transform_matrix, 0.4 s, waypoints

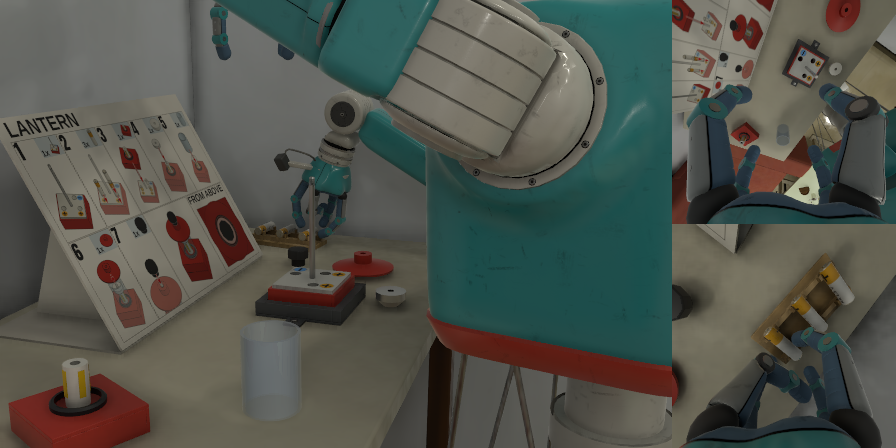R 601 -264 36, 32 6 -95, 18 -98 0, 6, tips 0 23 85, 20 0 123, 0 43 123, -20 0 123. L 453 39 343, 0 0 -100, 0 -100 0, 92, tips 0 55 123, 51 0 123, 0 -51 123, -51 0 123. Base. Camera -192 752 357, 57 -78 -24, -81 -59 0
right matrix: 0.930 0.178 0.321 0.601 0.168 -0.984 0.059 -0.264 0.326 -0.001 -0.945 0.036; gripper: 0.006; thumb: 0.000 0.023 0.085; index: 0.020 0.000 0.123; middle: 0.000 0.043 0.123; ring: -0.020 0.000 0.123
left matrix: 1.000 0.000 -0.002 0.453 0.000 -1.000 0.000 0.039 -0.002 0.000 -1.000 0.343; gripper: 0.092; thumb: 0.000 0.055 0.123; index: 0.051 0.000 0.123; middle: 0.000 -0.051 0.123; ring: -0.051 0.000 0.123
base: 0.000 0.000 0.000

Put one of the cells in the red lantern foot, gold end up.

right matrix: 0.930 0.178 0.322 0.605 0.168 -0.984 0.058 -0.263 0.327 0.000 -0.945 0.026; thumb: 0.000 0.023 0.084; index: 0.021 0.000 0.123; ring: -0.021 0.000 0.123
left matrix: 1.000 0.000 -0.003 0.453 0.000 -1.000 0.000 0.039 -0.003 0.000 -1.000 0.343; gripper: 0.079; thumb: 0.000 0.049 0.123; index: 0.047 0.000 0.123; middle: 0.000 -0.047 0.123; ring: -0.047 0.000 0.123
